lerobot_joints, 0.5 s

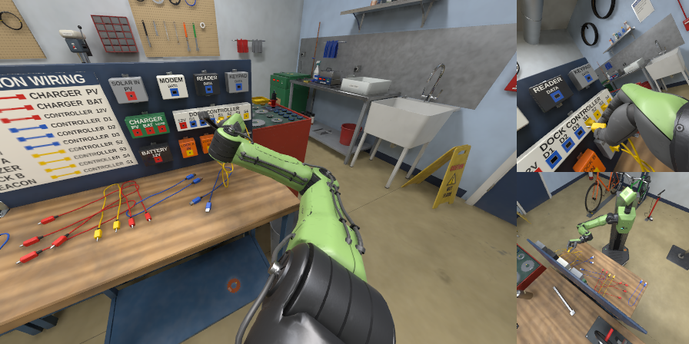R joints 21 71 123 -95 131, 509 -530 236, 89 -34 -31, -28 -93 23, 2, tips 16 34 124, 16 57 125, 7 46 62, -10 43 55. Torso joints 562. Base. Head -60 36. Camera 94 -76 454, 41 -70 -58, -86 -50 0
{"j1.pos": 20.5, "j2.pos": 70.7, "j3.pos": 123.1, "j4.pos": -95.3, "j5.pos": 130.8, "grip.pos": 2, "thumb_x.pos": 16.0, "thumb_y.pos": 34.3, "thumb_z.pos": 124.1, "index_x.pos": 16.1, "index_y.pos": 57.3, "index_z.pos": 125.5, "middle_x.pos": 6.7, "middle_y.pos": 45.7, "middle_z.pos": 62.0, "ring_x.pos": -10.0, "ring_y.pos": 43.1, "ring_z.pos": 55.4, "t1.pos": 562.0, "forward.pos": 0.0, "left.pos": 0.0, "turn_left.pos": 0.0, "pan.pos": -59.8, "tilt.pos": 35.5}

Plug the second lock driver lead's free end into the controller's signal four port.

{"j1.pos": 37.6, "j2.pos": 67.1, "j3.pos": 104.2, "j4.pos": -100.8, "j5.pos": 113.6, "grip.pos": 1, "thumb_x.pos": 21.3, "thumb_y.pos": 70.9, "thumb_z.pos": 105.6, "index_x.pos": 23.9, "index_y.pos": 21.5, "index_z.pos": 103.9, "middle_x.pos": 6.7, "middle_y.pos": 44.7, "middle_z.pos": 63.0, "ring_x.pos": -10.0, "ring_y.pos": 43.1, "ring_z.pos": 55.5, "t1.pos": 562.0, "forward.pos": -0.2, "left.pos": 0.0, "turn_left.pos": 0.0, "pan.pos": -59.8, "tilt.pos": 35.5}
